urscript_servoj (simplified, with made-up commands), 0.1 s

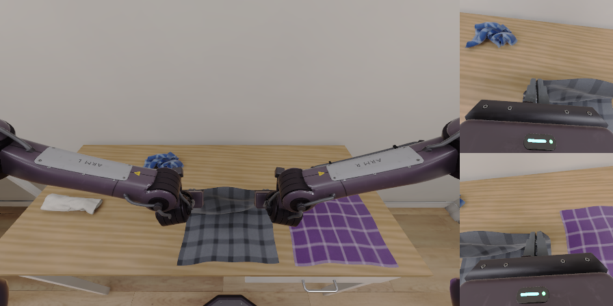R joints 101 36 -127 126 -52 -53 -10, 477 -133 987, 69 0 -72, 0 -100 0, 2. L joints 101 37 -127 126 -53 -53 -10, 479 139 987, 69 1 -72, 1 -100 0, 3. Torso joints 821. Base. Head 0 45. Camera 138 0 1534, 70 0 -71, 0 -100 0
right: servoj([1.7654, 0.6350, -2.2182, 2.1979, -0.9142, -0.9283, -0.1797])
right: rq_move(250)
left: servoj([1.7645, 0.6397, -2.2164, 2.1939, -0.9330, -0.9280, -0.1666])
left: rq_move(249)
set_torso([0.821])
set_base([0.000, 0.000, 0.0000])
set_head([-0.0017, 0.7859])

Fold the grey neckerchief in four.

right: servoj([1.6689, 0.6406, -2.2433, 2.2103, -0.8422, -1.0703, -0.2291])
right: rq_move(247)
left: servoj([1.7055, 0.6166, -2.2824, 2.2061, -0.8511, -1.0552, -0.1779])
left: rq_move(246)
set_base([0.000, 0.000, -0.0001])
set_head([-0.0006, 0.7856])
